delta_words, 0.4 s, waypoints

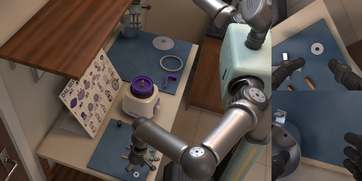R 43 1118 1591, 0 100 0, 7 0 -100, 82, tips 0 -51 145, 23 49 147, 0 49 147, -23 49 147. L 64 1213 648, -1 100 0, -80 0 -60, 34, tips 0 27 145, 23 -98 133, 0 -25 146, -23 -103 129. Base. Camera 1291, 3 74 67, 100 -5 0

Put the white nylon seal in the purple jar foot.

R right 0t500500500i500500500m500500500r500500500 L left 1 down 52 away 3 tipaway 0 open 1t500500500i500495495m500500500r500500500 B500500500
